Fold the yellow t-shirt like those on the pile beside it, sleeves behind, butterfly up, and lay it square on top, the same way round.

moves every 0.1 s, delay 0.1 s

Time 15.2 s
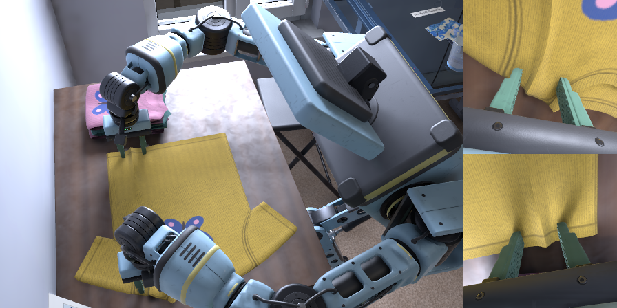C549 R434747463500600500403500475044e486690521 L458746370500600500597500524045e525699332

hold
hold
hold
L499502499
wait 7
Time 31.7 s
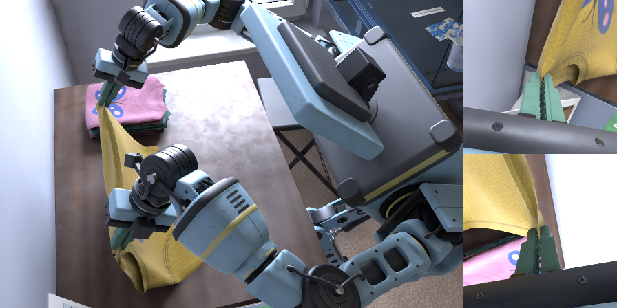C549 R423698460448585487418447479004e493675529 L446697368448585487582553520004e532677330

R491469497498500511500e499501498 L491470498497500511500
R491470498498500511500 L490469498497500511500
R490469498497500511500 L490469498497500511500
R490468498497500511500e501496497 L491469497497500511500e504489502
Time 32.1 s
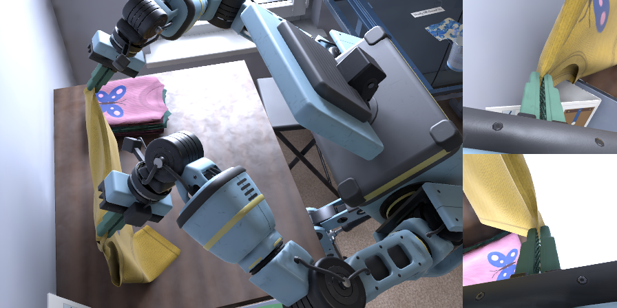C549 R419685459436575484427434481004e493674528 L442684367436575484573566518004e533673331

R491469498497500511500e498500496 L491469497498500511500e503491503
R491469498497500511500 L491469497498500511500e498497504
R490469498497500511500 L490469497497500511500e497499504
R491469497497500511500 L490470498497499511500
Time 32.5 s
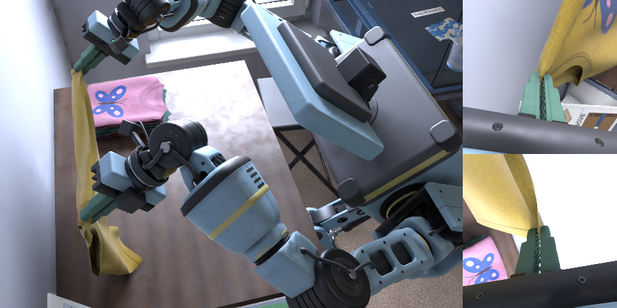C549 R415671458425563481439422485004e493673526 L438670366425563482561578515004e534670333

R492472498498501510500 L492472498497500510500
R493476499498501509500e498499494 L493476498498500509500
R495481498498500507500e497503495 L494481498499500507500e497502503
R496488499499500504500e497504496 L496487499499500505500e495504503
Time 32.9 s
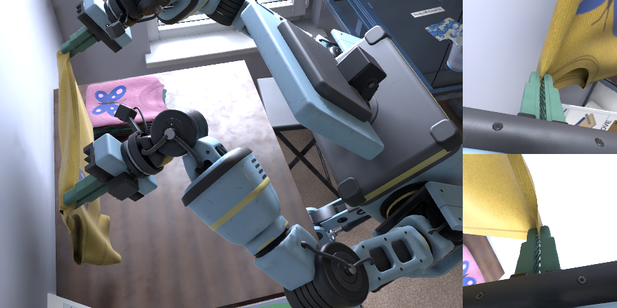C549 R411659457416551479451414488004e493671525 L434658365416551479549586512004e534668334

R498494500 L498494499e496503502
R499498500500500501500 Le498501501
hold
hold
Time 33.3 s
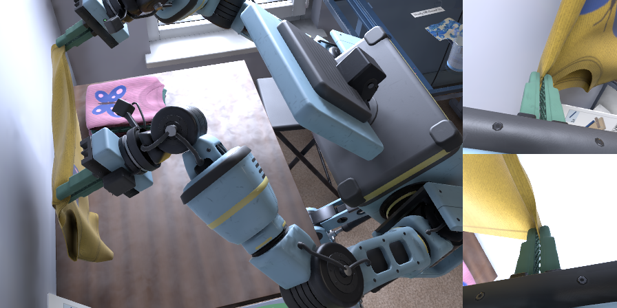C549 R410655457415547478454412489004e492672523 L433655364414547479546588511004e532669335

hold
hold
hold
hold
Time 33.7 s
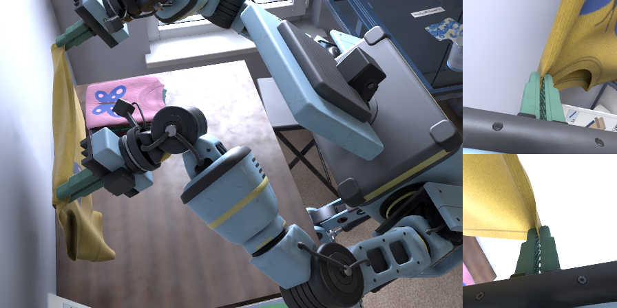C549 R410655457414547478454412489004e492672523 L433655364414547479546588511004e532669335

hold
hold
hold
hold
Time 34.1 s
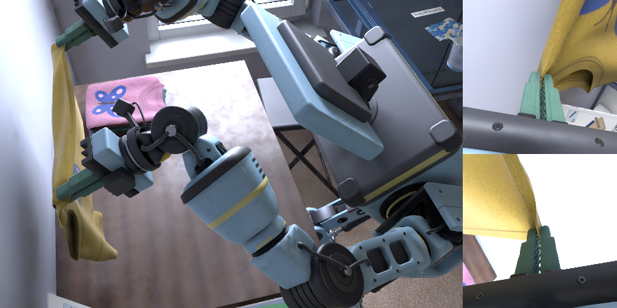C549 R410655457414547478454412489004e492672523 L433655364414547479546588511004e532669335

hold
hold
hold
R501504500 L501503501
R503508501500500499500 L503507501500500499500
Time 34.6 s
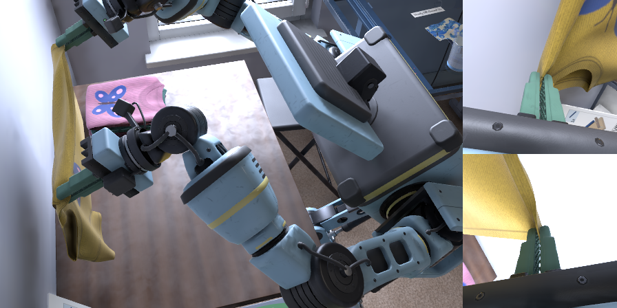C549 R410655457414547478454412489004e492672523 L433655364414547479546588511004e532669335

R504512502 L505512501500500498500
R507514502501500498500 L507514502500500498500
R511515502501500497500 L510515503501499497500
R514515503501500496500 L514515504501499496500
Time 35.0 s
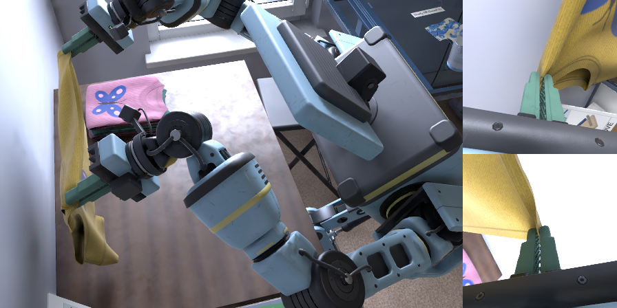C549 R412661458416549479452413488004e492674526 L436660365416549479548587511004e533671333

R517513505501500496500 L518512505501500496500
R520511506501500496500 L520510505501500497500
R522510505501500496500 L521510505501500497500
R522511505501500496500 L522511505501500496500e508499491
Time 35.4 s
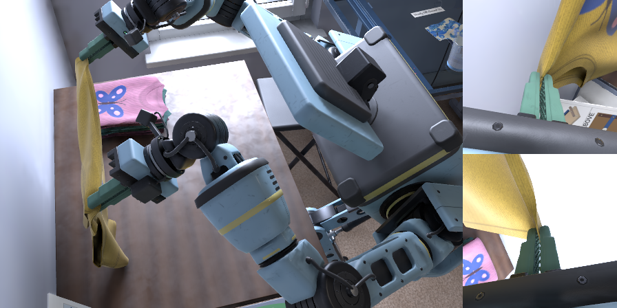C549 R419666460418554479448416487004e493676531 L442665367418554479552584513004e535673329

R521511505501500496500 L521512505501500495500
R520512505501500496500 L520512505501500495500
R518513505501500495500 L518513505501500495500
R518514504501500495500 L518514505501500495500
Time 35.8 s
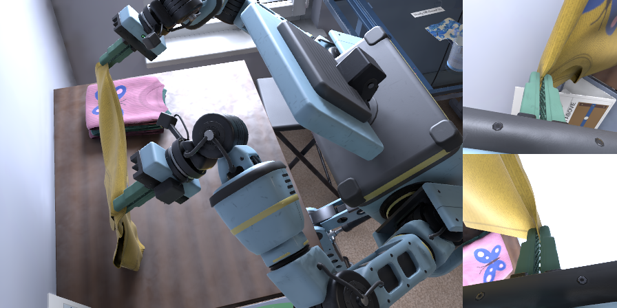C549 R429672462422559480443419486004e495677536 L453670370422560480558580514004e537673326

R519514504501500495500 L518514505501500495500
R518514505502500495500 L519514504501500496500
R518515505502500495500 L518515505502500496500
R518516504501500495500 L517516505502500495500
